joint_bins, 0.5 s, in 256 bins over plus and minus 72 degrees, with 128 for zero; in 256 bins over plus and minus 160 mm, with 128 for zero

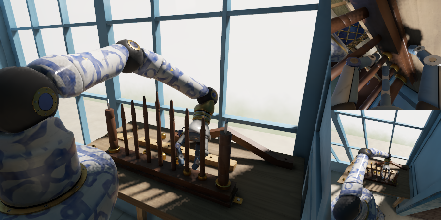R joints -14 81 -47 69 28 91 22, 435 -127 64, -73 -7 -68, 42 -83 -37, 58, tips 0 -25 147, 55 32 147, -20 12 147. Torso joints 571. Base. Camera -115 -400 473, 79 51 -34, 53 -85 -4

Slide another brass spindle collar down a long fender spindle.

122 120 119 130 139 126 152 104 128 128 128 128 128 128 128 128 128 128 128 128 128
